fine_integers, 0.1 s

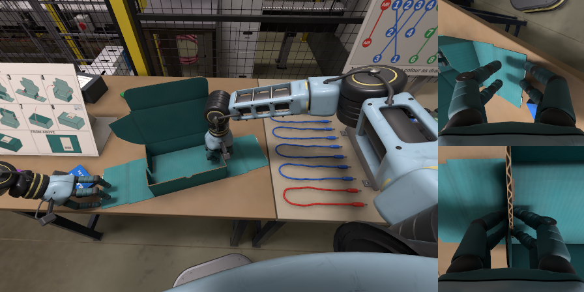R 463 -118 17, 1 -1 -100, 0 100 -1, 0, tips 19 -5 130, 19 9 130, -19 4 130, -19 -10 131. L 417 259 29, 0 -61 -79, -1 79 -61, 33, tips 18 26 131, 19 -23 131, -19 -23 131, -19 23 131. Base. Camera 118 -18 567, 56 -16 -81, -28 -96 0
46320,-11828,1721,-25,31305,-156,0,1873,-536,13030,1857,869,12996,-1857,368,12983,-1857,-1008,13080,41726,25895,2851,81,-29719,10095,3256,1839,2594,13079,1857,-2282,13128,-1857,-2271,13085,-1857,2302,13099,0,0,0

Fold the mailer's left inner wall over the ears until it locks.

46199,-11629,414,-50,31415,9,0,1884,192,12743,1857,-216,12536,-1857,-705,12499,-1857,601,12517,41834,25140,3004,119,-29664,10250,1917,1840,1989,13082,1857,-2232,13163,-1857,-2275,13068,-1857,2305,13093,4,-8,-1
